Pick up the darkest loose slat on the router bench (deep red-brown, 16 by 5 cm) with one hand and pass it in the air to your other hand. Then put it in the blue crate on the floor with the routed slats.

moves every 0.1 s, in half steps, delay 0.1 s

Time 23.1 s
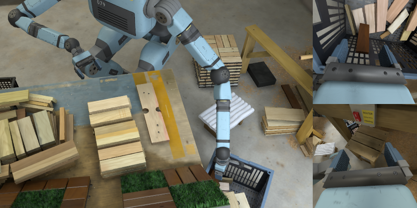C550 R425794546560541431425500434094e314774632 L599900468512599494457500410094e593793551

L505402497
L505414497
L505430497
L504452499
L502470499
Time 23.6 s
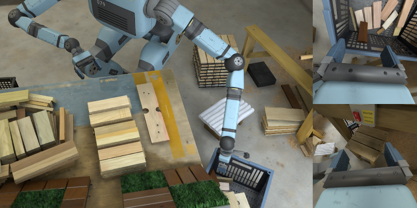C550 R425794546560541431425500434094e314774632 L600878468512599494457500410094e605775552

L500486498
hold
hold
hold
hold
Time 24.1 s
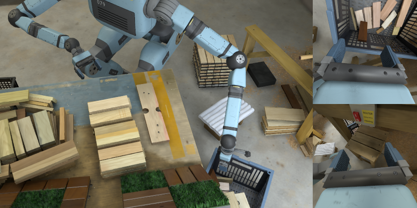C550 R425794546560541431425500434094e314774632 L600877468512599494457500410094e606774552

hold
hold
hold
hold
hold
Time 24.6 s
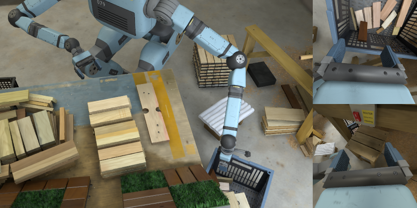C550 R425794546560541431425500434094e314774632 L600877468512599494457500410094e606774552

done
